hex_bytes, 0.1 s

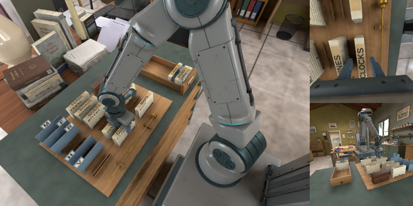R -144 619 327, 0 100 -1, 85 0 -52, 44. Base. Camera 697, -1 81 59, 100 2 0

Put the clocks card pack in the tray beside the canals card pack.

7FF8038088008008009A1800800800
